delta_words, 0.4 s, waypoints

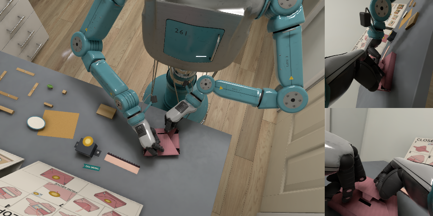R 39 875 211, 55 78 -29, 7 -39 -92, 0, tips 21 44 80, 17 48 124, 6 44 74. L 69 876 286, -19 87 -45, 74 43 51, 0, tips 21 -44 80, 18 -42 122, 6 -43 75. Base. Camera 1733, 5 92 40, 100 -5 0

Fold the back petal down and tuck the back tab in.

R down 2t500500500i499505502m500500500 L right 1 down 2 near 1 tipaway 0t501500500i500501500m500499501 B500500500
